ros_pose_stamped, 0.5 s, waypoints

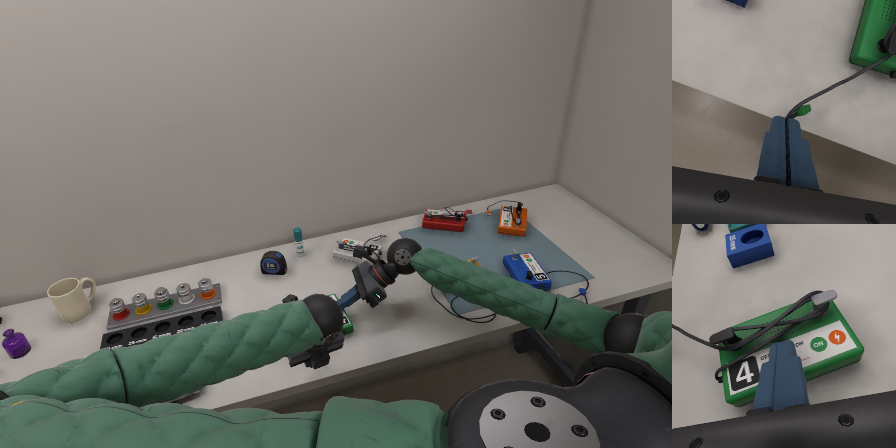R 789 231 43, 7 82 -57, 100 -9 0, 0. L 619 341 73, 40 9 -91, 16 -99 -3, 1. Camera -66 406 845, 82 -18 -54, -26 -96 -8
right_pose: {position: {x: 0.7894, y: 0.2311, z: 0.0429}, orientation: {x: -0.653, y: -0.598, z: -0.344, w: 0.313}}
right_gripper: {position: 0.0000}
left_pose: {position: {x: 0.6187, y: 0.3414, z: 0.0729}, orientation: {x: -0.975, y: -0.073, z: -0.209, w: 0.033}}
left_gripper: {position: 0.0010}

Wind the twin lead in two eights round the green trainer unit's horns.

right_pose: {position: {x: 0.7892, y: 0.2318, z: 0.0341}, orientation: {x: -0.657, y: -0.600, z: -0.336, w: 0.310}}
left_pose: {position: {x: 0.6915, y: 0.3828, z: 0.1446}, orientation: {x: -0.974, y: -0.085, z: -0.204, w: 0.039}}
left_gripper: {position: 0.0000}
